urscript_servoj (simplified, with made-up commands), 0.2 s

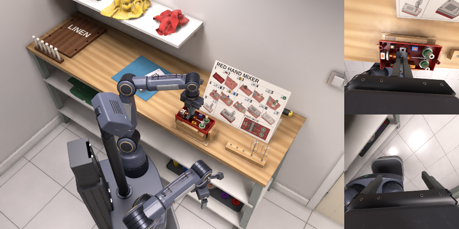R joints -41 -12 -21 108 -23 91 22, 296 -242 67, 0 0 -100, -1 -100 0, 110. L joints -23 11 1 78 -19 99 59, 404 174 133, 0 0 -100, 60 -80 0, 7. Torso joints 298. Base. Camera 17 -838 1484, 17 60 -79, 95 -30 -2
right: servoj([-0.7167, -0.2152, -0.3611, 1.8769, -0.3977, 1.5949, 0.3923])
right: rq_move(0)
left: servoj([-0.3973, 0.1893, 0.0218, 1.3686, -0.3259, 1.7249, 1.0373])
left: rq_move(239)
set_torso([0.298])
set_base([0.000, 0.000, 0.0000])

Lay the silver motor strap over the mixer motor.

left: servoj([-0.3963, 0.1855, 0.0217, 1.3705, -0.3261, 1.7261, 1.0348])
left: rq_move(245)
set_base([0.000, 0.000, 0.0002])
